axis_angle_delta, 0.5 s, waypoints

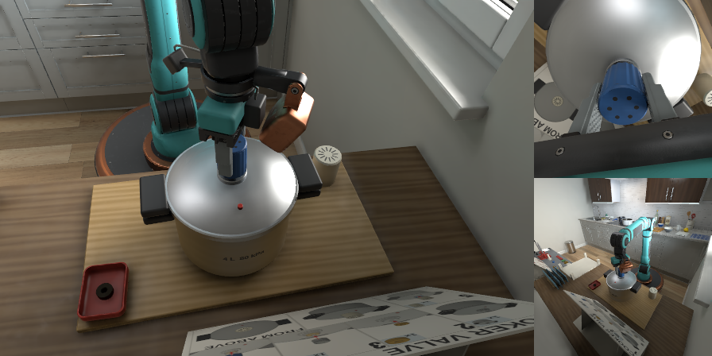R 689 -94 211, 1 0 -100, -70 72 -1, 44. Camera 1046 -266 614, -55 37 -75, 50 86 6

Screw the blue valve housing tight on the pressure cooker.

position: 0.1 0.0 0.1; rotation: 0.01 0.00 -1.00 76.1; gripper: 3.5
